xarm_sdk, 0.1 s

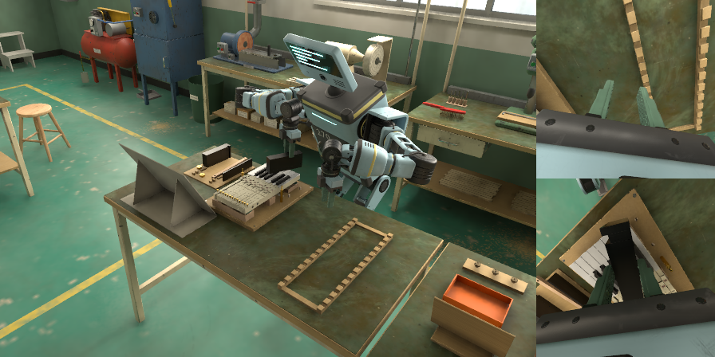R 352 -5 200, 0 -1 -100, 16 99 -1, 36. L 442 357 172, 0 0 -100, 24 97 0, 37. Base. Camera 1375 1306 1032, -49 -71 -50, -83 56 1
right.set_servo_cartesian([352.0, -4.6, 199.9, -179.6, 0.1, 171.0])
right.set_gripper_position(275)
left.set_servo_cartesian([441.8, 356.7, 172.4, 179.9, 0.0, 166.0])
left.set_gripper_position(283)
base.move(0.0, 0.0, 0.0)

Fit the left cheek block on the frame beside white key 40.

right.set_servo_cartesian([329.8, 37.0, 199.8, -179.6, 0.1, 190.5])
right.set_gripper_position(199)
left.set_servo_cartesian([441.5, 356.7, 172.5, 180.0, 0.0, 166.0])
base.move(0.2, 0.1, 0.0)
